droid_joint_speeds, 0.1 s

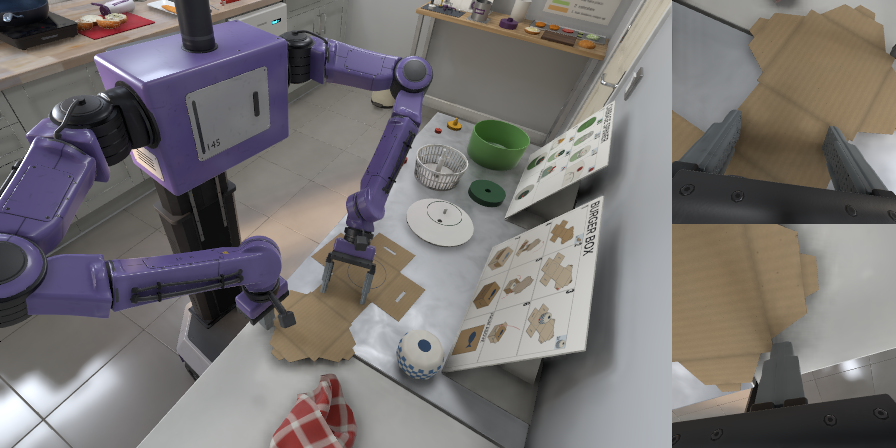R joints 86 53 68 122 50 82 49, 385 -173 26, 0 1 -100, -2 -100 -1, 0. L joints 90 35 54 109 44 19 31, 461 2 20, 27 -62 -74, -92 -40 0, 85. Torso joints 825. Base. Camera 716 -426 747, -40 58 -71, 77 63 8

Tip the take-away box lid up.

[0.24, -0.05, 0.12, 0.12, 0.18, 0.25, -0.02, 1.00, 0.00, 0.00, 0.00, 0.00, 0.00, 0.00, 0.00, 0.10, 0.000, 0.000, 0.000, 0.00]
